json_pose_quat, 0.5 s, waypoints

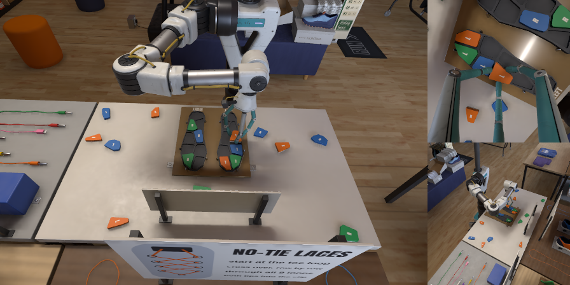R 404 -45 43, 11 -9 -99, -99 7 -11, 36, tips 0 -24 199, 22 13 199, -20 12 200. Base. Camera 992 -161 733, -63 3 -78, 1 100 3
{"arm": {"position": [0.404, -0.045, 0.043], "rotation": [0.007, -0.678, 0.732, -0.071], "gripper": 0.036, "thumb": [0.000, -0.024, 0.199], "index": [0.022, 0.013, 0.199], "middle": [-0.020, 0.012, 0.200]}, "base": [0.000, 0.000, 0.000]}

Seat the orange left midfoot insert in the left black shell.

{"arm": {"position": [0.402, -0.044, 0.033], "rotation": [0.006, -0.673, 0.736, -0.070], "gripper": 0.021, "thumb": [0.000, -0.020, 0.198], "index": [0.016, 0.010, 0.198], "middle": [-0.014, 0.008, 0.197]}}
